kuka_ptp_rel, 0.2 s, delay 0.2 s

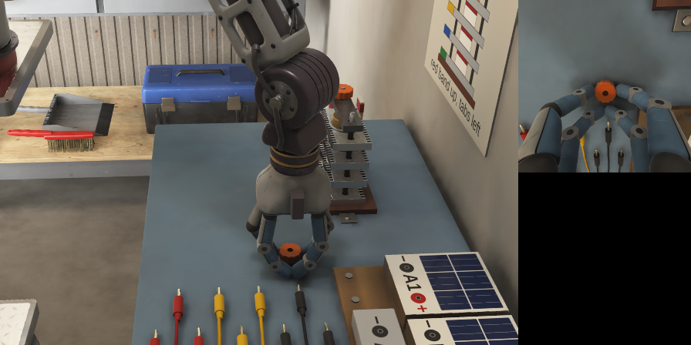R joints 36 55 90 0 35 -37, 731 -368 856, 1 0 -100, 100 0 1, 28, tips 18 -21 147, 18 24 146, -18 7 147, -18 -7 147. Torso joints 500. Camera 630 -1082 1455, 7 84 -54, 100 -7 1

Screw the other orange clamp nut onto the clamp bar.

GRIP(9.7)
SET_thumb({thumb_x 0.0, thumb_y 9.9, thumb_z -4.0})
SET_index({index_x 0.0, index_y -14.6, index_z -5.0})
SET_middle({middle_x 0.0, middle_y -14.2, middle_z -7.5})
SET_ring({ring_x 0.0, ring_y 14.2, ring_z -7.5})
